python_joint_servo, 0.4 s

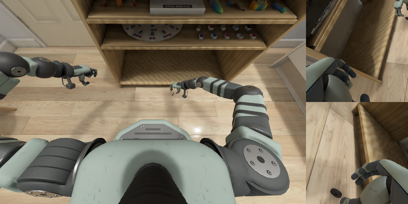R joints 70 40 71 74 21 -6 -109, 533 -177 73, -1 -1 -100, 59 81 -1, 36, tips 13 15 104, 20 64 105, 5 63 105, -8 34 55. L joints 152 80 34 119 55 -6 -81, 440 326 352, -1 0 -100, -86 50 1, 24, tips 14 -14 91, 14 -64 91, 5 -37 62, -9 -34 55. Torso joints 97. Base. Head 0 66. Camera 112 0 807, 40 0 -92, 0 -100 0
right.servo_j([1.224, 0.695, 1.246, 1.285, 0.372, -0.110, -1.908])
right.gripper.move(0.036)
right.move_thumb(0.013, 0.015, 0.104)
right.move_index(0.020, 0.064, 0.105)
right.move_middle(0.005, 0.063, 0.105)
right.move_ring(-0.008, 0.034, 0.055)
left.servo_j([2.661, 1.404, 0.602, 2.080, 0.957, -0.109, -1.409])
left.gripper.move(0.024)
left.move_thumb(0.014, -0.014, 0.091)
left.move_index(0.014, -0.064, 0.091)
left.move_middle(0.005, -0.037, 0.062)
left.move_ring(-0.009, -0.034, 0.055)
torso.move(0.097)
base.move(0.000, 0.000, 0.000)
head.move(0.000, 1.153)

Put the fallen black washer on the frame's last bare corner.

right.servo_j([1.213, 0.665, 1.233, 1.231, 0.361, -0.149, -1.931])
right.gripper.move(0.033)
right.move_thumb(0.013, 0.018, 0.104)
right.move_index(0.020, 0.061, 0.105)
right.move_middle(0.005, 0.059, 0.105)
right.move_ring(-0.008, 0.034, 0.056)
head.move(0.000, 1.151)
